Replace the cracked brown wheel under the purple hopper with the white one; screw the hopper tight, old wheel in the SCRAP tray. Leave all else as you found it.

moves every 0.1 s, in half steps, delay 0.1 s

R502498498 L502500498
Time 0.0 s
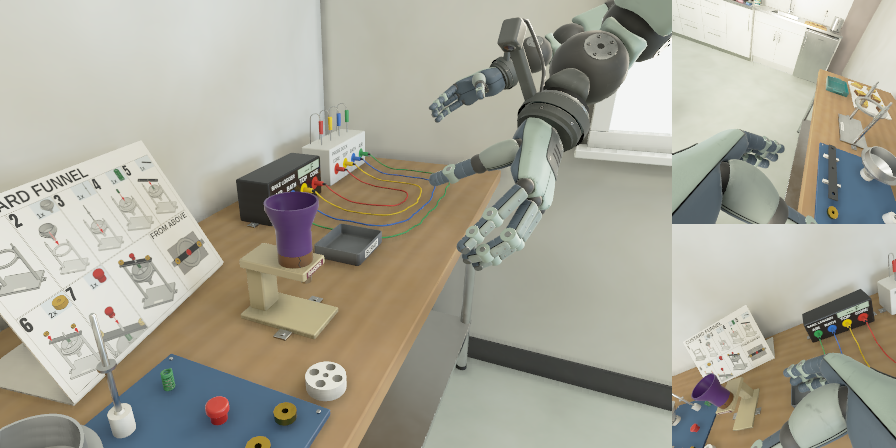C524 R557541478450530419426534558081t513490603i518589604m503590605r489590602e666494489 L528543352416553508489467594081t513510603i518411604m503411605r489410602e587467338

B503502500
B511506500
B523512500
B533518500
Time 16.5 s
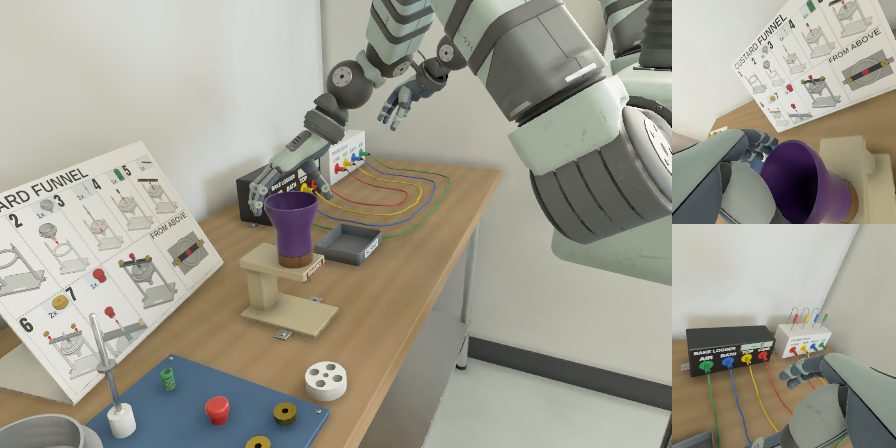C524 R527555503451586491482500598072t513497605i520581606m505582605r491534556e608469464 L483568424500600500595500531081t512521597i518400598m503399598r489399595e527480384

L508498496500614498500t501501499
L508500496500616498500
L506502496502610500500
L506502496502608500500
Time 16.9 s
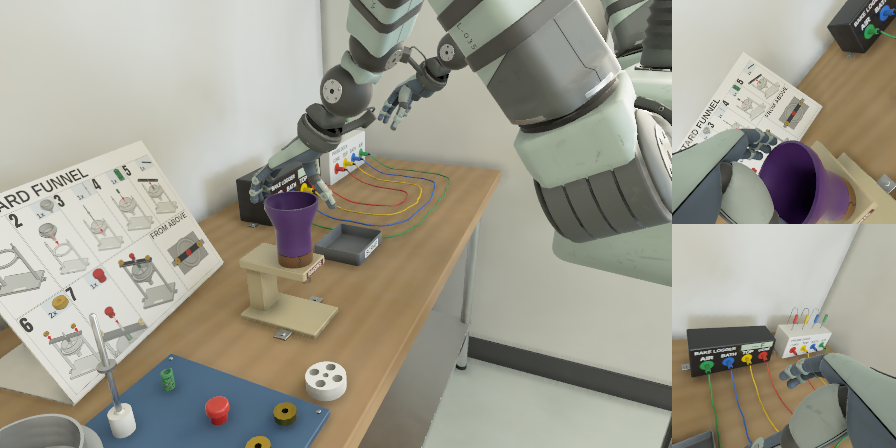C524 R527554503451586491482500598072t513497605i520581606m505582605r491534556e608469464 L484568423500600500580500440081t513523596i518399597m503398598r489398595e516477353

L506500496500608500500
L504498496500610500500
L504498494500614500500
L502500494502614500500
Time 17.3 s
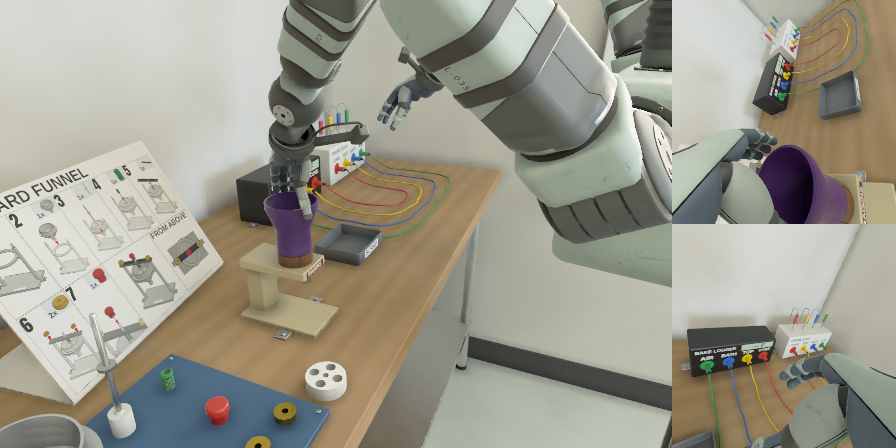C524 R527554503451586491482500598072t513497605i520581606m505582605r491534556e608469464 L485568422500600500509500400081t513523596i518399597m503398598r489398595e508486338

L500500494502616500500
L498498494500618500500
L498498494500618500500
L500498496500616500500i500501500r500501500
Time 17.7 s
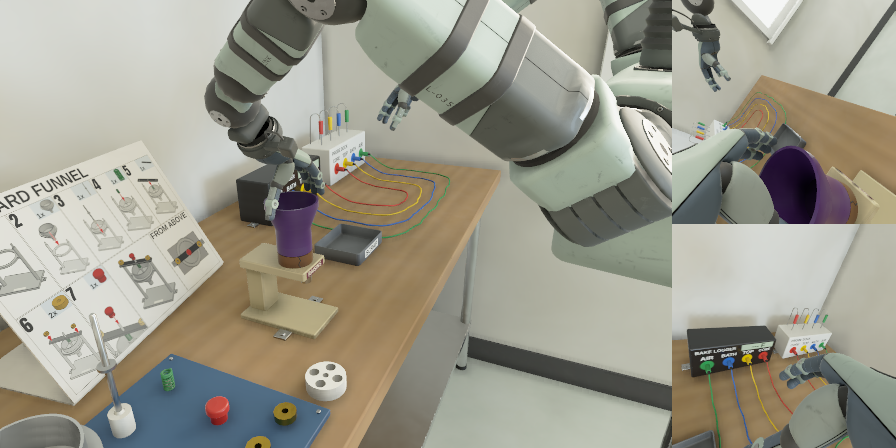C524 R527555503451587491482500598072t513497605i520581606m505582605r491534556e608469464 L483568421500600500428500430081t513523596i518399597m503398598r489398595e502491350

L500498496500614500500t500496503i500504503m500503503r500504503
L498498496500616500500t500495503i500505503m500505503r500505503
L496498498500616500500i500505503m500505503r500505503
L496498500500614500500i500504503m500505503r500504502
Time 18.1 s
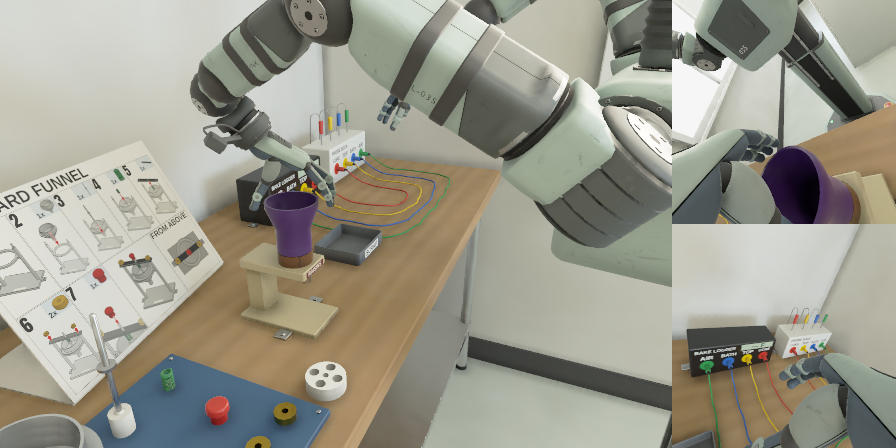C524 R527555503451587491482500598072t513497605i520581606m505582605r491534556e608469464 L482568421500600501401500511081t513518599i518404600m503403601r489403598e503497373

L498498500500616500500t500498501e538520594
L498502502500616502500i500502501
L500502502500598502500t500498501
L502502500500568500500t500497501i500505501m500503500r500502502
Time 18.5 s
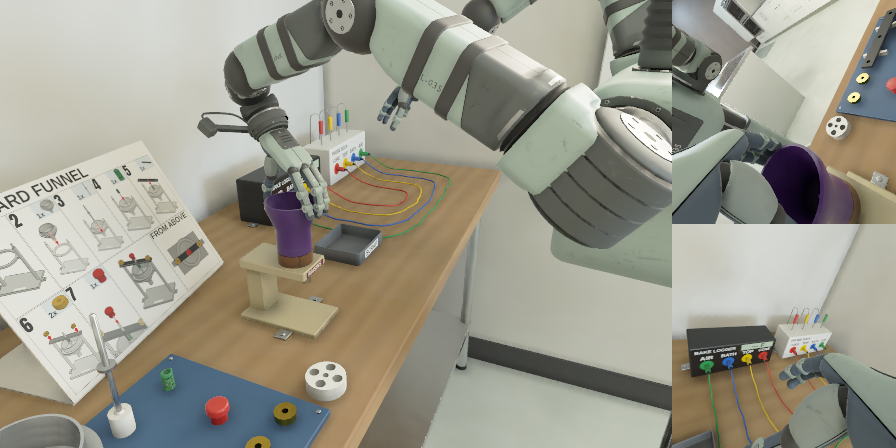C524 R527555503451586491482500598072t513497605i520581606m505582605r491534556e608469464 L481569421500600500442500582081t513516600i518407602m503406603r489405599e513499391

L500502498500536500500t501500500i500503502m500502501r500500501
L500502498500514500500t500498502i500505503m500505503r500504502
Lt500495503i500507502m500507502r500507502
Lt500491504m500510501r500510502
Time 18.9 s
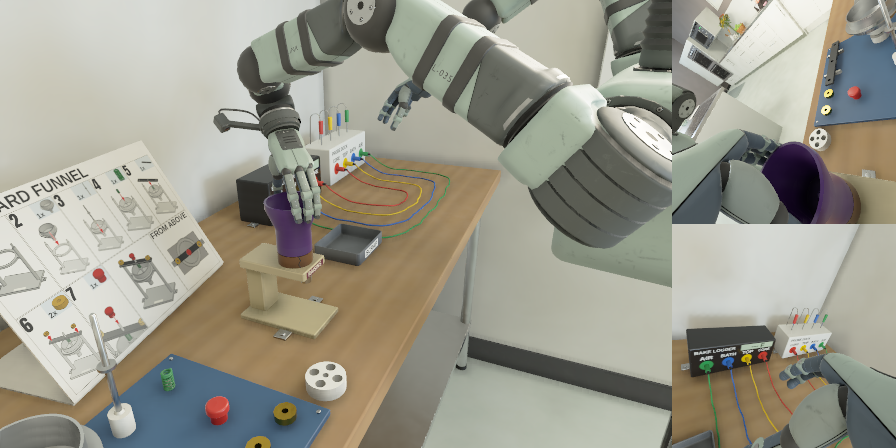C524 R527555503451586491482500598072t513497605i520581606m505582605r491534556e608469464 L481569421500600500457500590081t513514602i518410604m503411605r490409601e516500394

Lt500489503i500499500m500505500r500510501
Lt500498500m500505500r500505500
Lt500492503i500506502m500502501r500503500
Lt500484504i499514504m500505501
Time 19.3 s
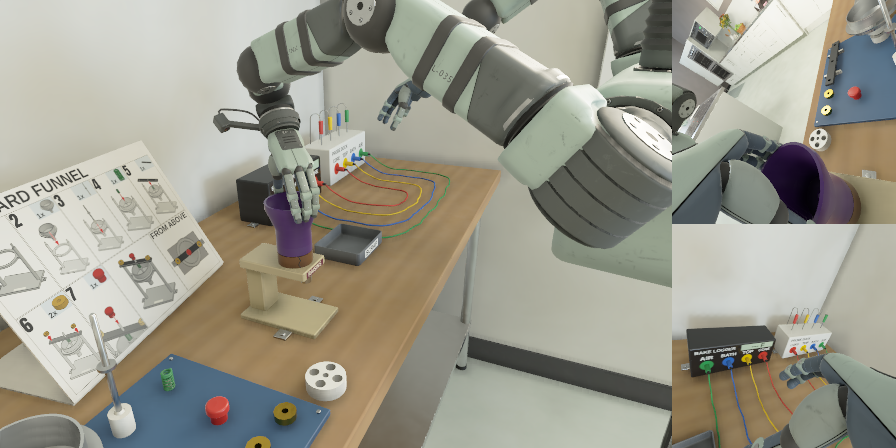C524 R527555503451586491482500598072t513497605i520581606m505582605r491534556e608469464 L481569422500600500457500590081t513511603i518410604m503416605r490418602e516500394

Lt500474504i499520504m500508500
L502500498t501473504i499518504m500508500
L502502498500488500500t501472504
L504502496500468500500m500508500r500501500
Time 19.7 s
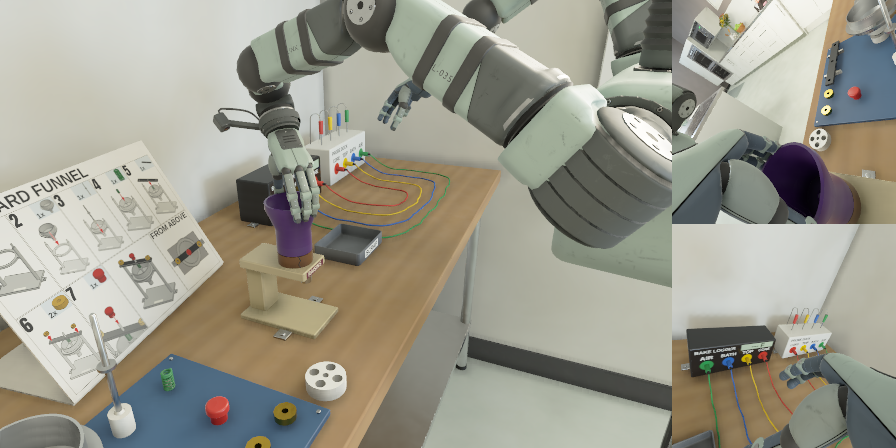C524 R527555503451586491482500598072t513497605i520581606m505582605r491534556e608469464 L481569422500600500456500590081t513510603i518412605m503417606r490419602e516499394

L504502494500438500500
L506502494500406500500
L508504494500386498500t500474504r500503500
L507504492500382498500
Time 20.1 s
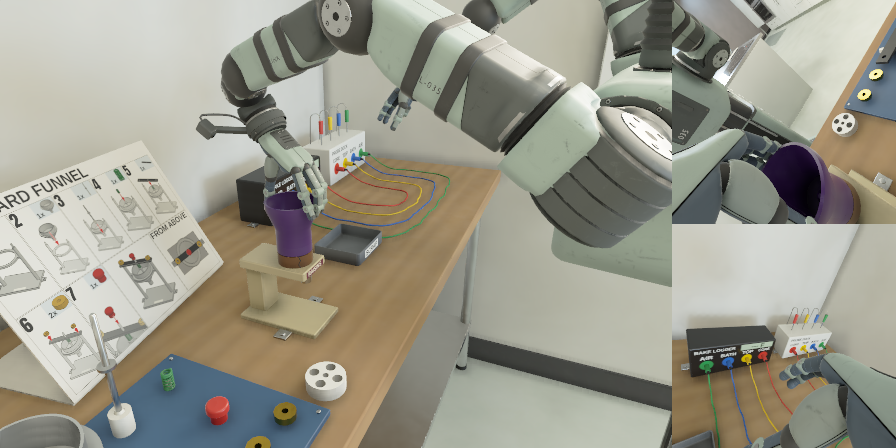C524 R527555503451586491482500598072t513497605i520581606m505582605r491534556e608469464 L482569421499600500416499554081t513510603i518412605m503417606r490419602e509499386

L508504494500382500500
L510504495500382500500
L510504495500382498500t504472504m500507500
L510504497500380498500
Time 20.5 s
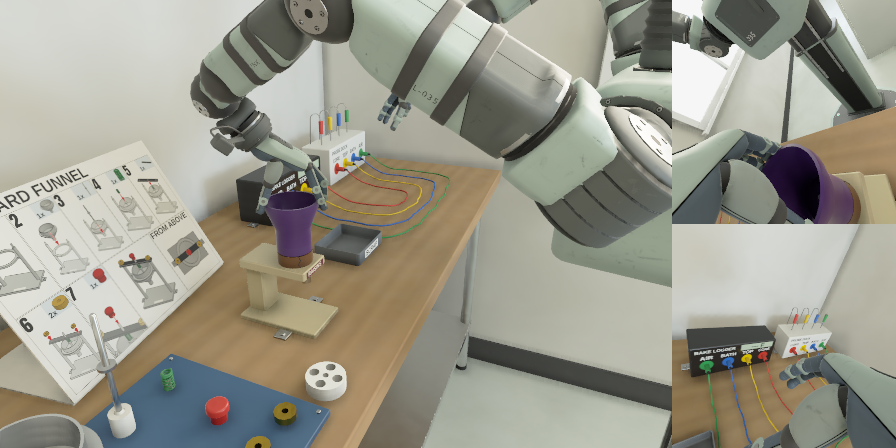C524 R527555503451586491482500598072t513497605i520581606m505582605r491534556e608469464 L483568421499600501405499468081t510512603i517413605m503418606r489420602e502495365

L510504497500382498500e502486398
L510504497500382498500e508490407
L510504499498382498500e516488429
L510504499498382498500t507473504r500503500e519482457
